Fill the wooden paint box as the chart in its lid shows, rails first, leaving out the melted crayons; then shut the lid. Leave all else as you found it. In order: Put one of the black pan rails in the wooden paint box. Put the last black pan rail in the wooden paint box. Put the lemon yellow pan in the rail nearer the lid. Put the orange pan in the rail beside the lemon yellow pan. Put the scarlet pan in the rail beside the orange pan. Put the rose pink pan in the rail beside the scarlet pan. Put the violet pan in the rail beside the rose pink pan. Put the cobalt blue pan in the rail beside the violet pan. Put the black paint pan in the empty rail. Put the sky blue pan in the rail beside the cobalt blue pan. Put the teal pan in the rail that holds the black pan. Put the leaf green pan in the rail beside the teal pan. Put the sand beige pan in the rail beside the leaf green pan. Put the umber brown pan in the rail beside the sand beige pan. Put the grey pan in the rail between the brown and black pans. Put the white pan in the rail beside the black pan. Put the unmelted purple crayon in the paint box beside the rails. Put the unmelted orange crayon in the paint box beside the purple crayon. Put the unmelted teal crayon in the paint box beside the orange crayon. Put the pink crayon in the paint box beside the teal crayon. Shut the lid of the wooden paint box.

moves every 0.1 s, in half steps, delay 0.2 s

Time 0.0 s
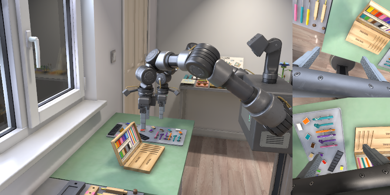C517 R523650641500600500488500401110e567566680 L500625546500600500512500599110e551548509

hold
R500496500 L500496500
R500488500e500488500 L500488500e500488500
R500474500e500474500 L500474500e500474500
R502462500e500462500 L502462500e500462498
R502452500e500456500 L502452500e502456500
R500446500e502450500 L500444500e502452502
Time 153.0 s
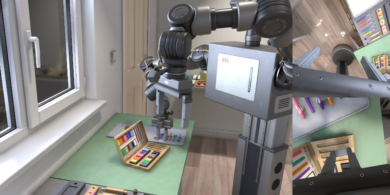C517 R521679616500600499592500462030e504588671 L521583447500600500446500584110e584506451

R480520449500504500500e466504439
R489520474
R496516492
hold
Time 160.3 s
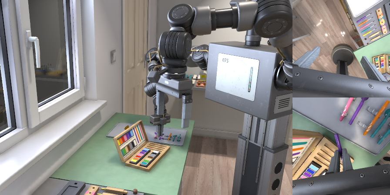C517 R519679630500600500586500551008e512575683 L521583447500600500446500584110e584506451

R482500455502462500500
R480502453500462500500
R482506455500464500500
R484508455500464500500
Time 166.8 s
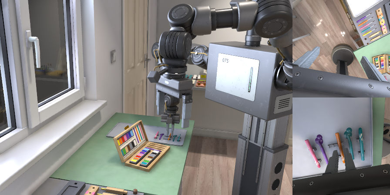C517 R537688656500600500598500478016e521564691 L521583447500600500446500584110e584506451

R500508500
hold
hold
R500500500500500500492
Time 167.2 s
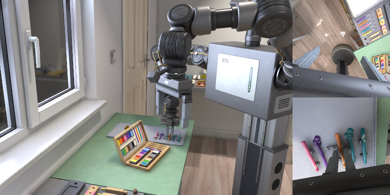C517 R537691656500600500598500478016e520568690 L521583447500600500446500584110e584506451

hold
hold
hold
R500498500
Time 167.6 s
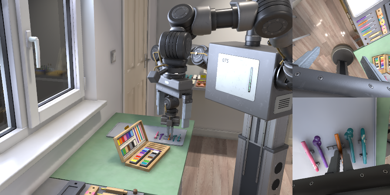C517 R537691656500600500598500478009e520568690 L521583447500600500446500584110e584506451

R500490500
R500478498500498500500
R496462492500492500500
R491452482500484500500
R485456473500474500500
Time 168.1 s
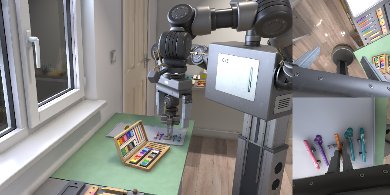C517 R536688656500600500598500479009e521566691 L521583447500600500446500584110e584506451

R481470465500468500500
R477482461500464500500
R477490459500462500500
R477496459500462500500
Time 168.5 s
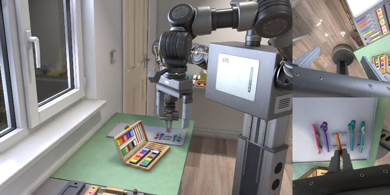C517 R533680650500600500600500498009e522561692 L521583447500600500446500584110e584506451

R479498459500462500500
R479500459500462500500
R479500459500464500500
R479500459500464500500
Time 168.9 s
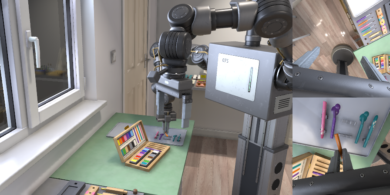C517 R528679642500600500597500525009e519566689 L521583447500600500446500584110e584506451

R479500459500462500500
R477500459500462500500
R479500459502462500500e467530471
R479500459502464502500e465528465
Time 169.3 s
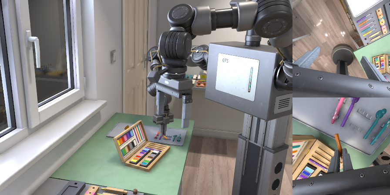C517 R524679633500600500587500549009e514572685 L521583447500600500446500584110e584506451

R477500459500462502500
R477502459500462500500
R479504461500464500500
R479508459500464500500
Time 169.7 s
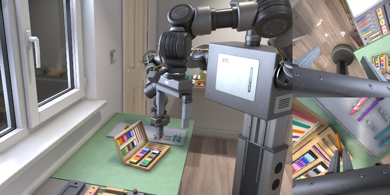C517 R519679625500600500571500570009e508578679 L521583447500600500446500584110e584506451

R481512463500466500500
R483516467500470500500
R487520474500476500500
R491522484500486500500
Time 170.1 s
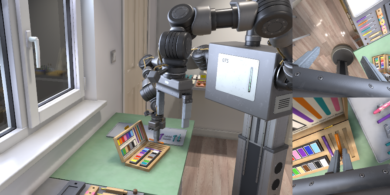C517 R515681617500600500551500586009e503584672 L521583447500600500446500584110e584506451

R496520492500494500500
R498512498
hold
hold
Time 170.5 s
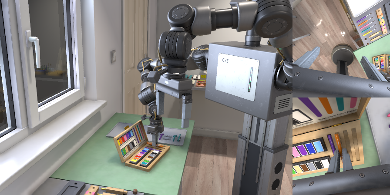C517 R513685614500600500543500590009e501587668 L521583447500600500446500584110e584506451

hold
R504502500500498500500
R506506500
R504510498
R502510500
R500510500
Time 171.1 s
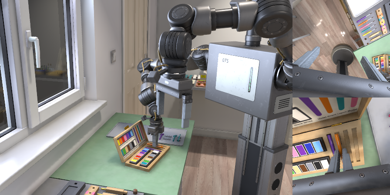C517 R514686614500600500542500591009e501588668 L521583447500600500446500584110e584506451

R500508500
R500508500
R500506500
hold
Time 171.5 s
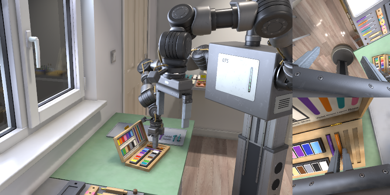C517 R514688614500600500542500591009e501589667 L521583447500600500446500584110e584506451

hold
hold
R502500500500500500504
hold
R500494500
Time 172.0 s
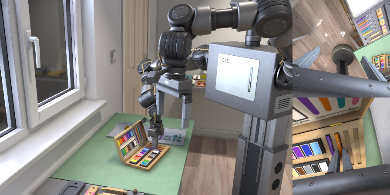C517 R514689614500600500543500591009e501590667 L521583447500600500446500584110e584506451

R500484500
R504472504500506500500
R512460512500512500500
R521460521500522500500
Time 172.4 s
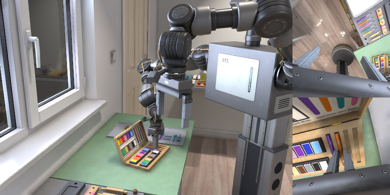C517 R514687614500600500543500590013e501589668 L521583447500600500446500584110e584506451

R529470531500530500500
R533482537500536500503
R535490539500538500500
R535496539500538500500
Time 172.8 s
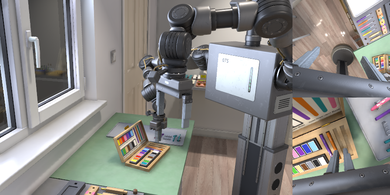C517 R518680619500600500557500582013e503584672 L521583447500600500446500584110e584506451

R537498539500538500500
R537500537500538500500
R535500539500538500500
R535500537500536500500
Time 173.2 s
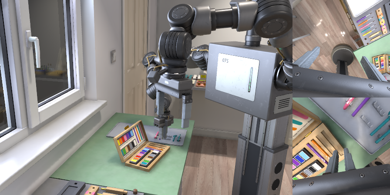C517 R526679627500600500577500564016e508580679 L521583447500600500446500584110e584506451

R535500539500536500500
R537500537500538498500
R535498539500538500500
R535498537500538500500
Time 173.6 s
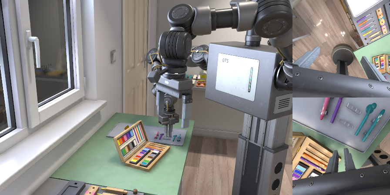C517 R533680634500600500591500541016e514575685 L521583447500600500446500584110e584506451

R535500537498538500500
R535500537498536500500
R535502539500536500500
R535504537500536500500
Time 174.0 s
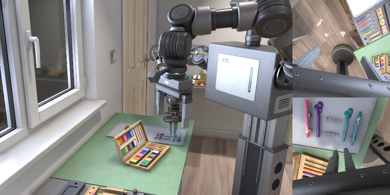C517 R540680642500600500599500515016e518569689 L521583447500600500446500584110e584506451

R533508535500536500500
R531514533500534500500
R525522527500528500500
R519526519500520500500
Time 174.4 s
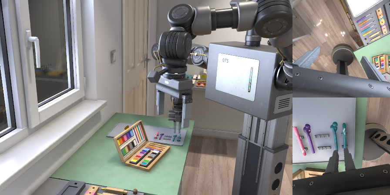C517 R547681649500600500599500490016e521565691 L521583447500600500446500584110e584506451

R510524510500510500500
R504518504
hold
hold
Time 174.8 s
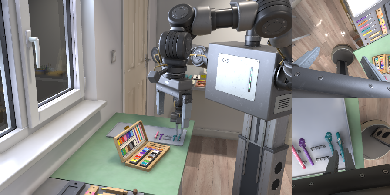C517 R551686653500600500598500478016e521569691 L521583447500600500446500584110e584506451

hold
R500512500500502500500
R500524500
R500526500
R500518498
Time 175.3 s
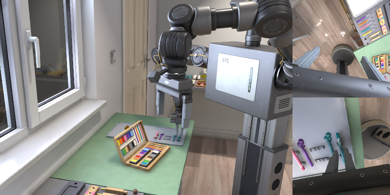C517 R551687653500600500597500478016e521571690 L521583447500600500446500584110e584506451

hold
hold
hold
R500500500500500500493
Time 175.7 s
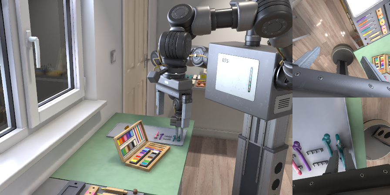C517 R551691653500600500597500477016e520574690 L521583447500600500446500584110e584506451

hold
hold
hold
R500500500500500500497
hold
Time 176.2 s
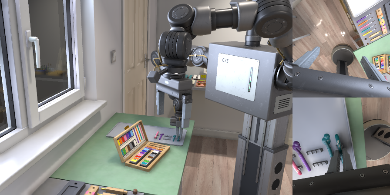C517 R551691653500600500597500477009e520574690 L521583447500600500446500584110e584506451

R500494500
R500484500
R498470496500496500500
R490456490500488500500
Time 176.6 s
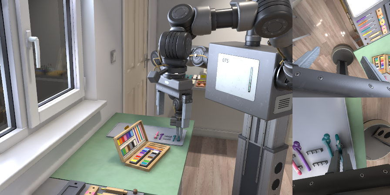C517 R551691653500600500597500477008e520574690 L521583447500600500446500584110e584506451

R481452481500480500500
R473462473500470500500
R469476469500464500500
R467488467500462500500
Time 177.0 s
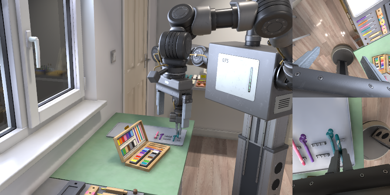C517 R549683651500600500599500485008e521567691 L521583447500600500446500584110e584506451

R467494467500462500500
R467498467500462500500
R467498467500462500500
R467500467500462500500
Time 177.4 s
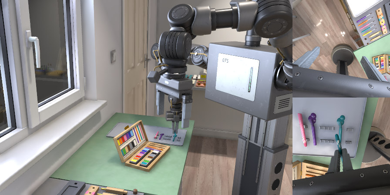C517 R542680644500600500599500511008e520566690 L521583447500600500446500584110e584506451

R467500467500462500500
R465500467500462500500
R465500467500462500500
R467500467500464500500
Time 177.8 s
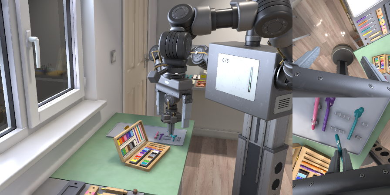C517 R535679638500600500593500537008e517571688 L521583447500600500446500584110e584506451

R467500467502464500500e471526473
R467500467502462500500e471524473
R465500465500462502500e473520473
R467502467500462500500
